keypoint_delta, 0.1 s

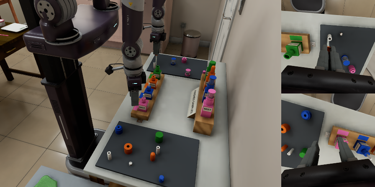R -23 525 626, 1 100 0, -14 0 99, 49. L 93 535 1051, 0 100 0, 40 0 91, 8. Base. Camera 646, 0 62 78, 100 -1 0

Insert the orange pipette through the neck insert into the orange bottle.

R473529462521500510476499495 L501471491497501496501501504 B500500500
